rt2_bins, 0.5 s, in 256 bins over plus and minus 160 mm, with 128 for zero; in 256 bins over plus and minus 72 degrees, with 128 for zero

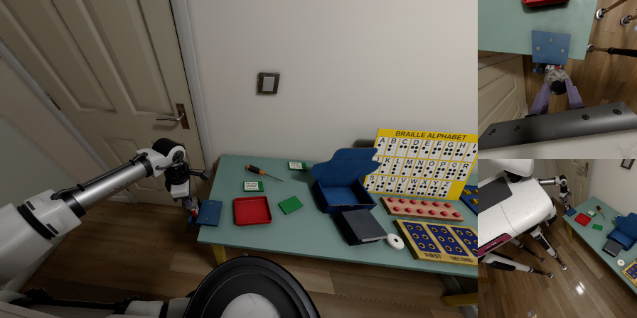R 526 247 150, 0 0 -100, -93 -37 0, 31. Base. Camera 251 14 655, 70 12 -70, 17 -99 0

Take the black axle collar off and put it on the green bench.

0 129 128 135 128 128 127 215 128 128 128
